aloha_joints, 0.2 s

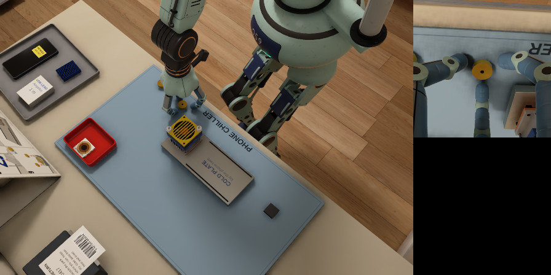R joints -12 28 121 -4 23 -63, 386 90 26, 0 0 -100, 19 98 0, 41, tips 0 -28 146, 25 14 146, -24 14 147. Torso joints 275. Base. Camera 602 598 888, -23 -40 -89, -86 51 -1
[-0.215, 0.495, 2.112, -0.068, 0.399, -1.103, 0.29, 0.000, -0.028, 0.146, 0.025, 0.014, 0.146, -0.024, 0.014, 0.147, 0.275, 0.000, 0.000, 0.000]

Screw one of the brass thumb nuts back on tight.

[-0.215, 0.498, 2.112, -0.069, 0.395, -1.101, 0.25, 0.000, -0.027, 0.146, 0.024, 0.013, 0.146, -0.022, 0.013, 0.146, 0.275, 0.000, 0.000, 0.000]
